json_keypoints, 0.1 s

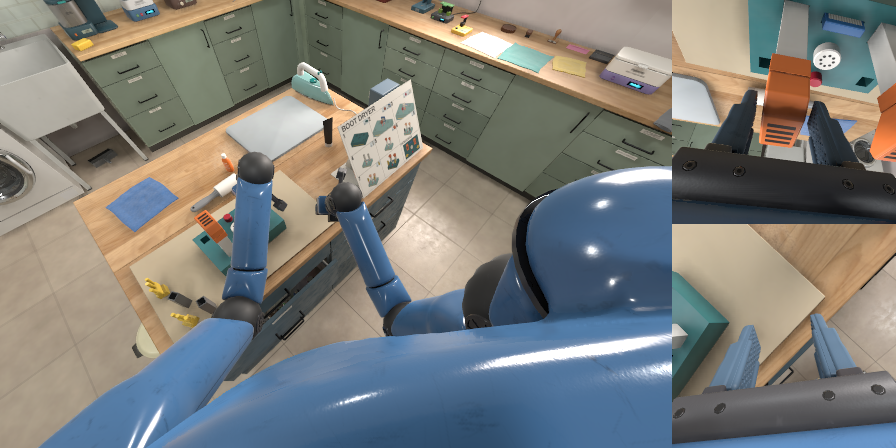R 544 -169 1036, 50 5 -86, -23 -96 -19, 52. L 624 45 1106, 44 22 -87, -45 89 0, 52. Base. Camera 94 -25 1710, 49 -19 -85, -36 -93 0
{"right": {"points": [484.1, -175.5, 1139.8, 552.6, -134.6, 1043.2, 536.1, -203.8, 1029.4]}, "left": {"points": [571.3, 18.0, 1210.7, 608.2, 77.1, 1106.5, 640.6, 12.3, 1106.5]}, "base": [0.0, 0.0, 0.000]}

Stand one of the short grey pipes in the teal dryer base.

{"right": {"points": [484.1, -175.4, 1139.7, 552.6, -134.5, 1043.0, 536.1, -203.7, 1029.2]}, "left": {"points": [558.1, 15.2, 1229.4, 596.8, 69.9, 1124.8, 626.2, 12.5, 1125.5]}, "base": [0.0, -0.1, 0.000]}
